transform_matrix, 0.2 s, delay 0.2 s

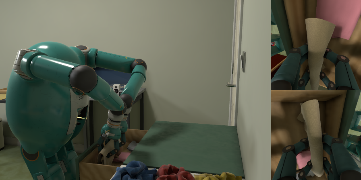R 286 -91 781, -30 6 -95, -95 1 30, 1, tips 0 -15 143, 12 3 145, -12 3 145. L 284 3 779, -27 -7 -96, 96 0 -28, 5, tips 0 16 144, 12 -2 145, -12 -8 147. Base. Camera 770 -1284 1299, -27 95 -17, 96 27 -1
right matrix: -0.025 -0.955 -0.297 0.286 -0.998 0.006 0.063 -0.091 -0.059 0.298 -0.953 0.781; gripper: 0.001; thumb: 0.000 -0.015 0.143; index: 0.012 0.003 0.145; middle: -0.012 0.003 0.145
left matrix: -0.023 0.961 -0.275 0.284 0.998 0.004 -0.070 0.003 -0.066 -0.276 -0.959 0.779; gripper: 0.005; thumb: 0.000 0.016 0.144; index: 0.012 -0.002 0.145; middle: -0.012 -0.008 0.147
base: 0.000 0.000 0.000

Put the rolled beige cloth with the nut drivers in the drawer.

right matrix: -0.030 -0.963 -0.267 0.306 -0.998 0.013 0.064 -0.091 -0.058 0.269 -0.961 0.771; gripper: 0.000; thumb: 0.000 -0.009 0.141; index: 0.012 0.000 0.143; middle: -0.012 -0.003 0.143
left matrix: -0.020 0.968 -0.252 0.305 0.997 0.002 -0.072 0.003 -0.069 -0.252 -0.965 0.768; gripper: 0.000; thumb: 0.000 0.009 0.142; index: 0.012 0.001 0.143; middle: -0.012 0.001 0.143
